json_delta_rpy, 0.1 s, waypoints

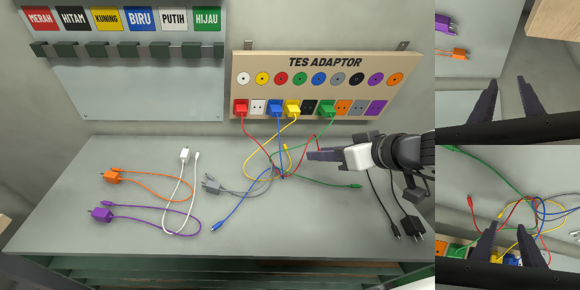R 426 -399 123, 71 4 -70, -5 100 1, 40. L 485 369 214, 70 2 -71, -3 100 0, 40. Base. Head -16 43. Camera 150 -23 501, 70 -20 -68, -28 -96 0

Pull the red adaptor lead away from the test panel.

{"right": {"position": {"x": 5.9, "y": 1.7, "z": -8.5}, "rotation": {"roll": -0.2, "pitch": 0.2, "yaw": -0.1}}, "left": {"position": {"x": -0.3, "y": 0.1, "z": -1.0}}, "base": {"forward": 0.3, "left": 0.0, "turn_left": 0.0}, "head": {"pan": 0.9, "tilt": -0.8}}
